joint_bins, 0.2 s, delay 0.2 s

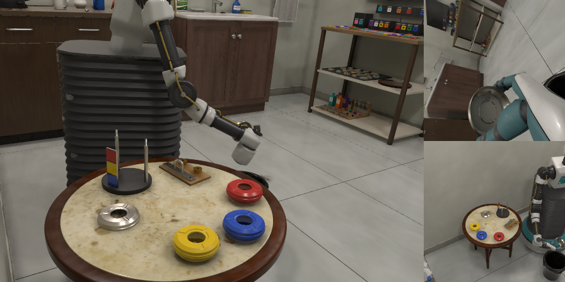R joints 27 12 52 103 -76 -3, 460 -77 486, -23 96 15, 89 27 -37, 91, tips 14 -6 124, 24 100 126, 6 100 126, -10 43 56, -22 42 51. Torso joints 138. Base. Camera 17 -1468 1030, 20 90 -38, 98 -19 6

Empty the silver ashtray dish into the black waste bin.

132 126 102 156 125 139 202 128 128 128 128 128 128 128 128 128 128 128 128 128 128 128 128 128 128 128
